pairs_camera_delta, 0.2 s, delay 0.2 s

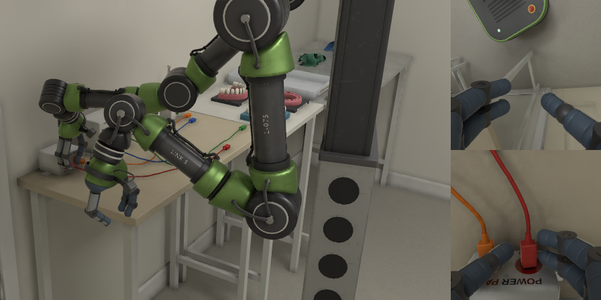R -451 35 1734, -9 91 40, -42 33 -84, 23, tips 0 -21 145, 12 20 146, -12 20 147. L -233 135 1245, 5 79 61, -72 45 -53, 30, tips 0 24 145, 12 -23 146, -12 -23 146. Base. Camera 769, 5 -92 -39

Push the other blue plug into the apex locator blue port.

R: position x=+31 y=-38 z=-31 rotation rx=-0.2 ry=-0.2 rz=-0.1 grip=+3 thumb thumb_x=+0 thumb_y=-2 thumb_z=+1 index index_x=+0 index_y=+2 index_z=+0 middle middle_x=+0 middle_y=+2 middle_z=+0 | L: position x=-33 y=-3 z=-3 rotation rx=-1.9 ry=-21.2 rz=+0.0 grip=-6 thumb thumb_x=+0 thumb_y=-2 thumb_z=+0 index index_x=+0 index_y=+2 index_z=+0 middle middle_x=+0 middle_y=+2 middle_z=+0 | base forward=+0 left=+0 turn_left=+0.0
